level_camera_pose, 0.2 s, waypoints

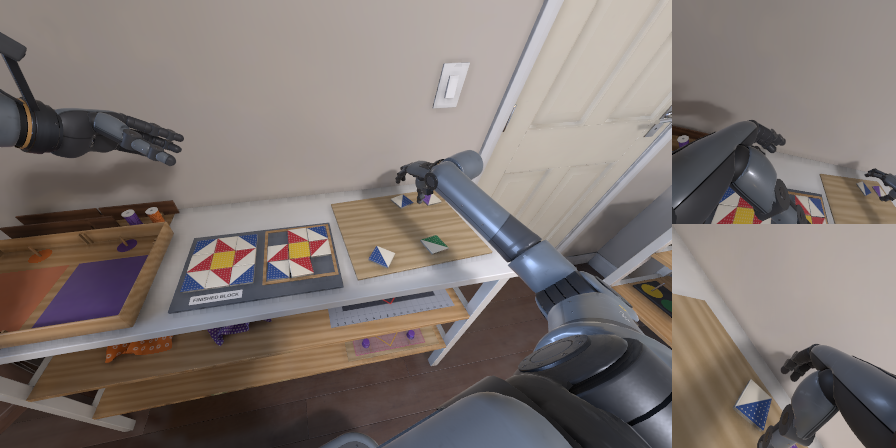R 247 461 669, 1 95 31, -49 -26 83, 83, tips 17 -4 124, 28 96 124, 6 96 124, -13 40 66. L -290 192 399, 77 58 25, 42 -17 -89, 96, tips 17 13 122, 29 -106 124, 6 -107 125, -18 -107 121. Camera 530, 0 68 73, 100 0 0
R562615417501595531451474583083t500500500i500500500m500500500r500500500 L428548350577558525542483411096t500500500i500500500m500500500r500500500

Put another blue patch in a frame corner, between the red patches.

R561617418501597524451479585078t500504500i499494500m500495500
